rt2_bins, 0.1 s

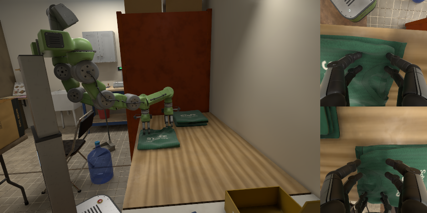R 641 -204 74, 4 7 -100, -61 -79 -8, 56, tips 18 -36 147, 18 36 146, -18 36 146, -18 -36 146. L 509 -92 27, 2 2 -100, 59 81 3, 54, tips 18 35 147, 18 -35 147, -18 -36 147, -18 35 147. Base. Camera -188 -1091 533, 63 74 -25, 75 -65 -5

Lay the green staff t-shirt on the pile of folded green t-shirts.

0 127 128 124 127 129 128 133 128 127 128 128 129 128 128 128 128 128 128 128 128 127 129 128 128 128 132 128 128 128 128 127 128 128 128 128 128 128 128 128 128 128
